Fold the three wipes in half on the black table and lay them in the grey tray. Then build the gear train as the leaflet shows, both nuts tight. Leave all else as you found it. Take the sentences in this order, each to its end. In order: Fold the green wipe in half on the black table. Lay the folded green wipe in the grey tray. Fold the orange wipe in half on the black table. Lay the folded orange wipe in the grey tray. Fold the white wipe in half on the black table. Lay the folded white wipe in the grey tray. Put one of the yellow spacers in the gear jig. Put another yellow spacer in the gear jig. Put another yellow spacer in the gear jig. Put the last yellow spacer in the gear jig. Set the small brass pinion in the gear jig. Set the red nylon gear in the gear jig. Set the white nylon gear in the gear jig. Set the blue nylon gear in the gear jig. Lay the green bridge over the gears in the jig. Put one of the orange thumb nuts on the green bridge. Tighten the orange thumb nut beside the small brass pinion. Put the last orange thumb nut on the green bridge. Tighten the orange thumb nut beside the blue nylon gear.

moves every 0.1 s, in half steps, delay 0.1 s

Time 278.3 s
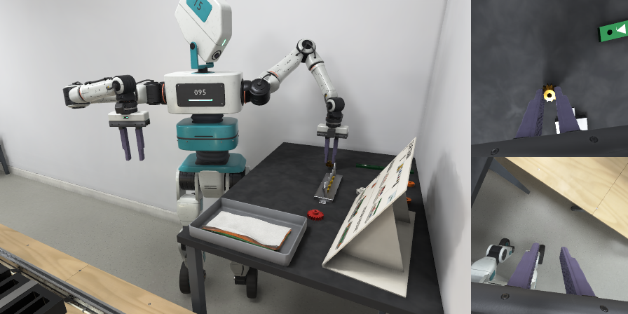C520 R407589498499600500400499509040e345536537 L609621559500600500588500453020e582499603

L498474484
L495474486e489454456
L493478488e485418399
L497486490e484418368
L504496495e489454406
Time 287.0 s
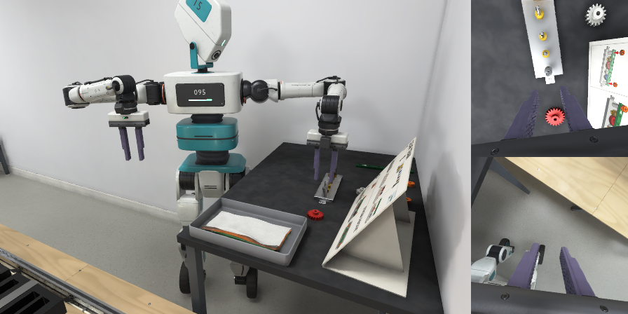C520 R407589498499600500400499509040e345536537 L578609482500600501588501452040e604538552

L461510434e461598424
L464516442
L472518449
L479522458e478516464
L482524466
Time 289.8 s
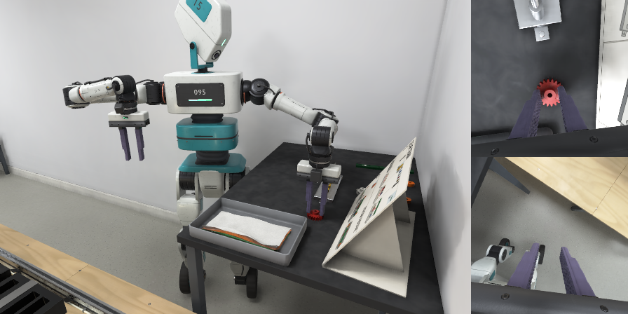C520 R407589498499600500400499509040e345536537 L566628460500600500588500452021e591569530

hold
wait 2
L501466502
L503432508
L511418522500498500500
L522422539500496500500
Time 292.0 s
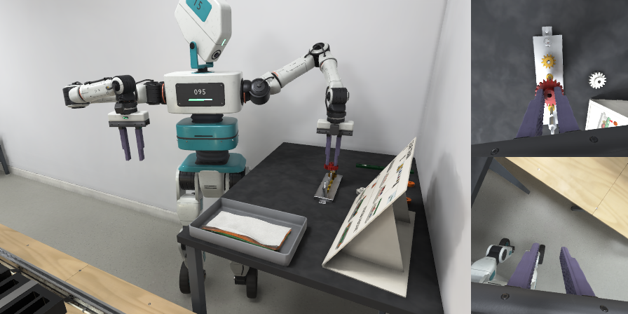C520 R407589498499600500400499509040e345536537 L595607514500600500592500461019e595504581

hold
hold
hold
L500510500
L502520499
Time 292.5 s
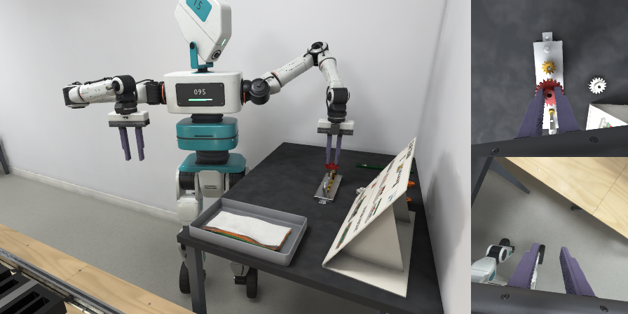C520 R407589498499600500400499509040e345536537 L597608516500600500592500461019e594504582

L502524499
L502520499
L500516500
L498514501
L499510498
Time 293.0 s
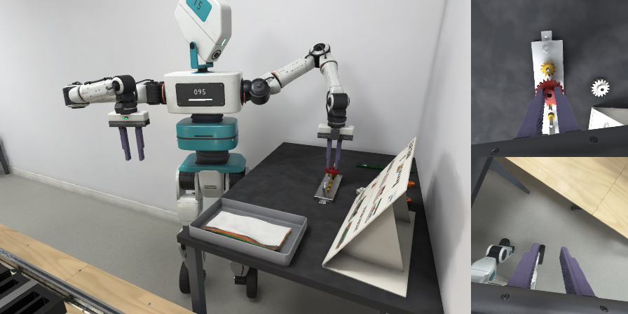C520 R407589498499600500400499509040e345536537 L597613516500600500592500461019e596505580

L499508498
hold
L500502500
hold
hold
L500512500
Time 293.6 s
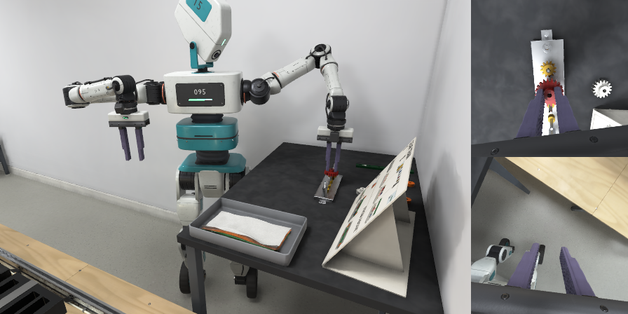C520 R407589498499600500400499509040e345536537 L597615516500600500592500461019e596506579

L500524500
L500522500
L500514500
L500508500
L500506500
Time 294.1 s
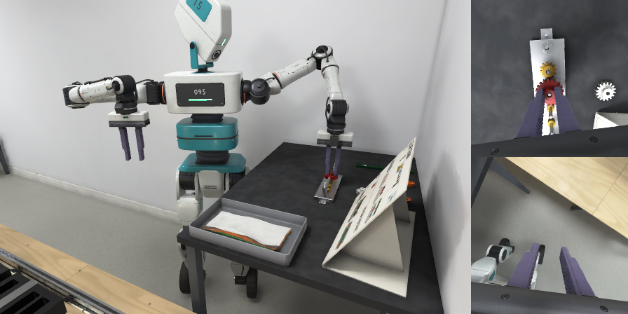C520 R407589498499600500400499509040e345536537 L597619516500600500592500461019e597508577

L500508500
L500510500
L500510500
L500510500
L500506500
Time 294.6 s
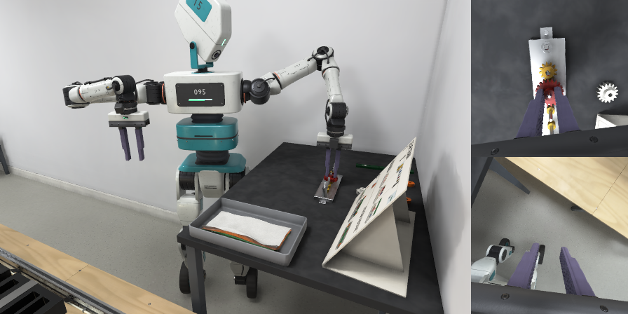C520 R407589498499600500400499509040e345536537 L597621516500600500592500461019e598508576

L500502500
hold
hold
L500502500500500500514
L500500500500500500513
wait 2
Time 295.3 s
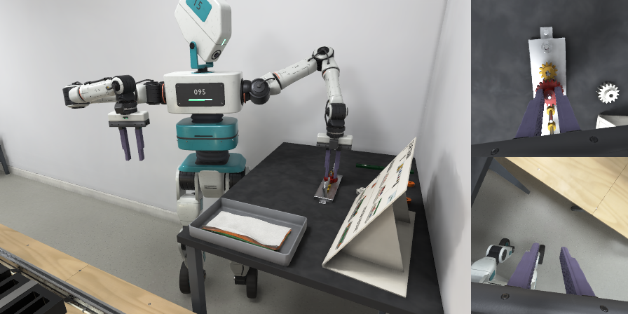C520 R407590498499600500400499509040e345536537 L597622516500600500592500461031e598509576

hold
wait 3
L500492500
L500482500
L500474500
L502472499
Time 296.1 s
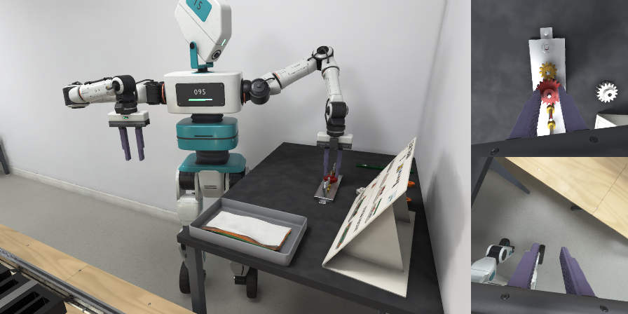C520 R407589498499600500400499509040e345536537 L597621516500600500592500461032e597508577

L518466487
L534464475e504510502
L543480468500502500500
L548500464500506500506
L551510462500510500500
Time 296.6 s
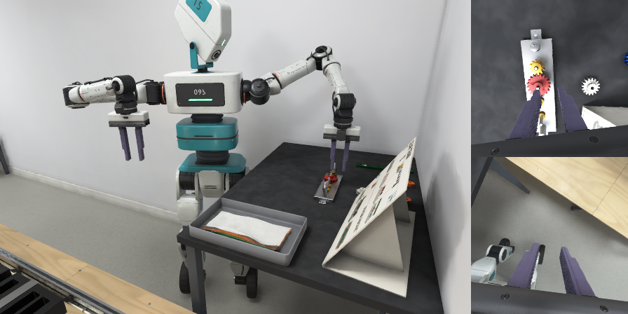C520 R407590498499600500400499509040e345536537 L602612512500600500592500461032e598509577

L551514462500510500500
L548516464500510500500
L542516469499508498500
L535516474
L529516478
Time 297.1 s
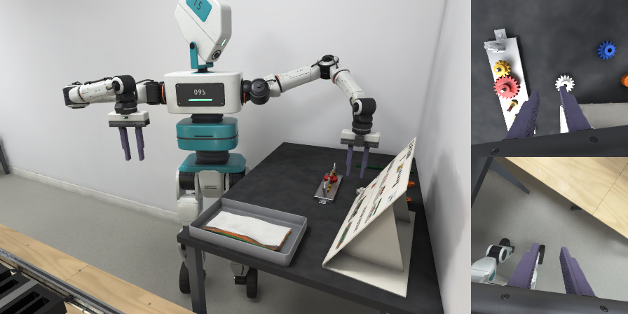C520 R407589498499600500400499509040e345536537 L615615502499600500588501453038e602518569

L524518482
L519518486
L511512492
hold
hold
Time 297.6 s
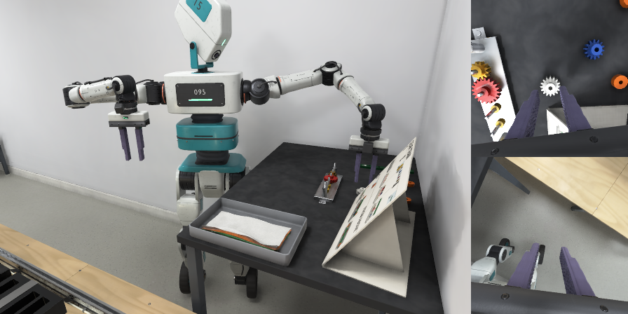C520 R407589498499600500400499509040e345536537 L622620497499600500588500453038e604523564

hold
L501510502
L503522500
L502524499
L500522500
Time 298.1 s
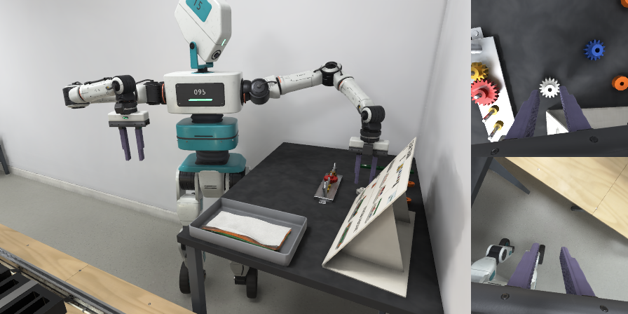C520 R407589498499600500400499509040e345536537 L622622497500600500588500453038e604524564

L498520501
L500516500
L500514500
L500512500
hold
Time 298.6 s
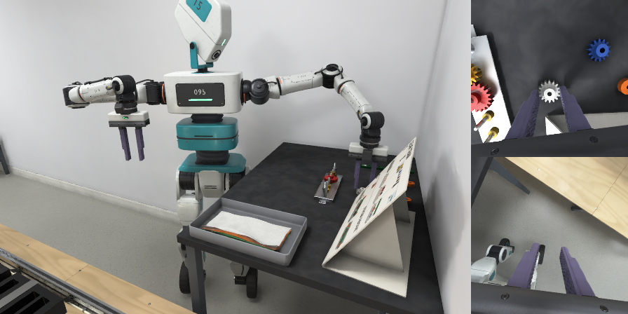C520 R407589498499600500400499509040e345536537 L622627497500600500588500453038e604526562

L500502500
hold
hold
L500500500502500499462
hold
hold
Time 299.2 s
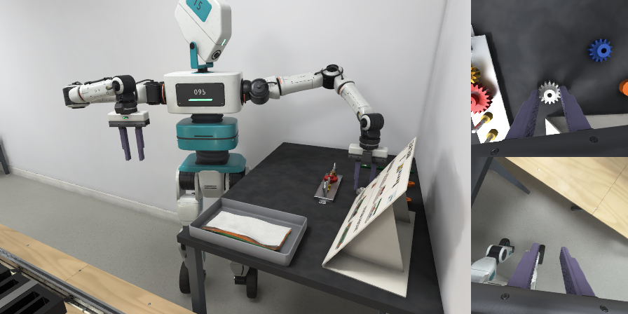C520 R407589498499600500400499509040e345536537 L622628497500600500588500453038e604527562

hold
hold
hold
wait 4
L497466500
L491434502
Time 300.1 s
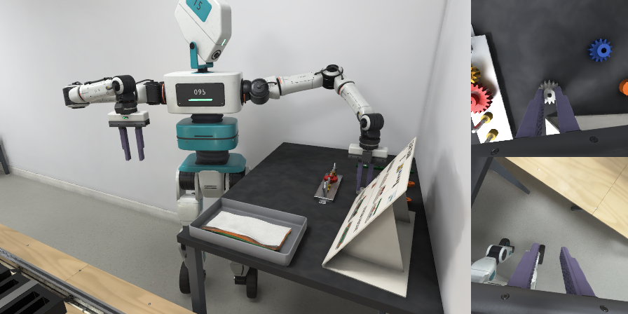C520 R407589498499600500400499509040e345536537 L622628497500600500588500453020e604527562

L478424507500502500500
L463434510500506503500
L451448514501508502500
L440462517501510502500e492476529
L432476519501512502500
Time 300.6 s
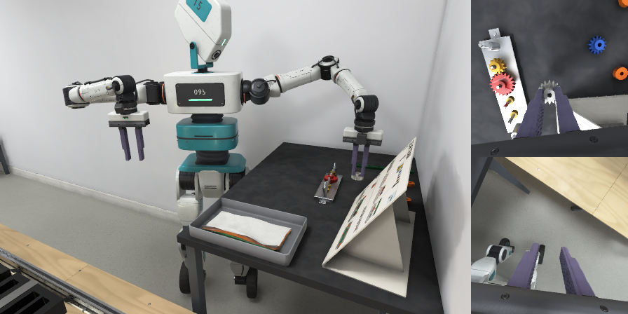C520 R407589498499600500400499509040e345536537 L614611500501600500586499449020e602517569

L428490521501514502500
L430496520501514502500
L436498518500512500500
L450502513498508501500
L464504509
